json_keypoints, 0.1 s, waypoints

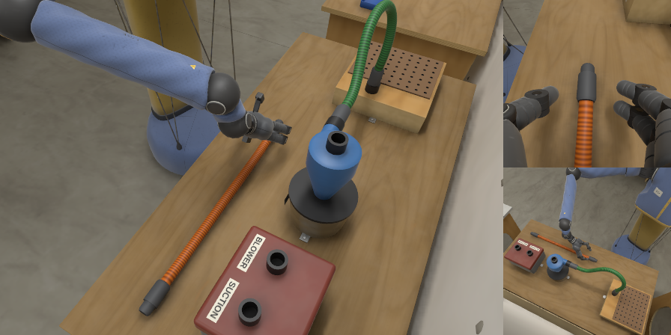R 743 -203 85, -24 67 -70, 94 33 0, 76, tips 0 -50 176, 15 48 178, -15 48 178. Base. Camera 1300 -775 904, -45 42 -79, 67 74 1
{"arm": {"points": [771.6, -283.2, 169.2, 697.9, -218.5, 85.2, 788.0, -186.8, 84.8], "thumb": [0.0, -49.6, 176.4], "index": [15.2, 48.4, 177.7], "middle": [-15.2, 48.5, 178.2]}, "base": [0.0, 0.0, 0.000]}

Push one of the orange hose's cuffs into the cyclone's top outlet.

{"arm": {"points": [770.3, -280.6, 163.9, 697.2, -215.6, 79.9, 786.2, -184.3, 79.7], "thumb": [0.0, -47.2, 176.4], "index": [15.2, 46.1, 177.8], "middle": [-15.2, 46.1, 178.2]}, "base": [0.0, 0.1, 0.001]}
